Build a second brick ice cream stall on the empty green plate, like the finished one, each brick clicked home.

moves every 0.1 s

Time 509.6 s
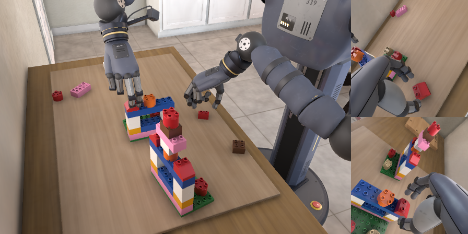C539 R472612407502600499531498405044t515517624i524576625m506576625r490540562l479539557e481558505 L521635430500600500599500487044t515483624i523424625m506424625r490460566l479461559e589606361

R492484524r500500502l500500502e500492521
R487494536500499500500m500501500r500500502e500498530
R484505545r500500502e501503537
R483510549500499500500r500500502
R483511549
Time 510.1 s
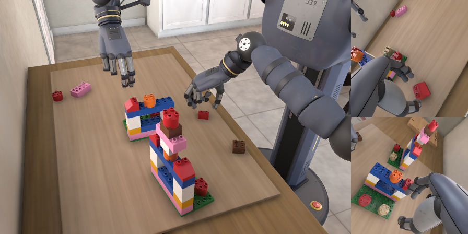C539 R465610426501600499532498405044t515517624i524576625m506577625r490540565l478539559e481558522 L521635430500600500599500487044t515483624i523424625m506424625r490460566l479461559e589606361

R483511548
R483511549501499500500e507508533
R482510549e509506532
R483511549501499500500e510506530
R483511548e510507527
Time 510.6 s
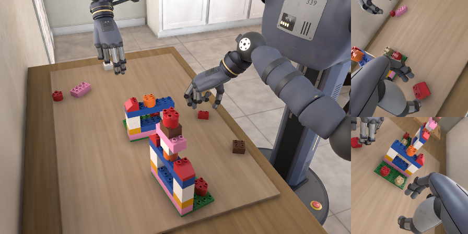C539 R455616453501600499534499406044t515517624i524576625m506577625r490540566l479539559e485563541 L521635430500600500599500487044t515483624i523424625m506424625r490460566l479461559e589606361

R482511548500499500500e510505524
R483511548500499500500
R483510548501499501500
R483510548501499501500
R483511549
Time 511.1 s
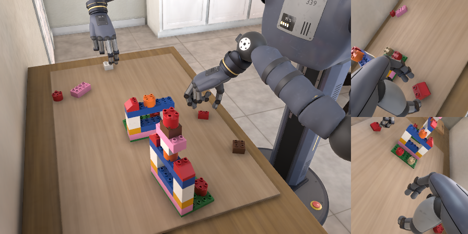C539 R445622479500600499535499406044t515517624i524576625m506577625r490540566l479539559e490566553 L521635430500600500599500487044t515483624i523424625m506424625r490460566l479461559e589606361

R483511549500499500500
R483511547e505503509
R485515541501499500500e502501504
R488520534
R493522521
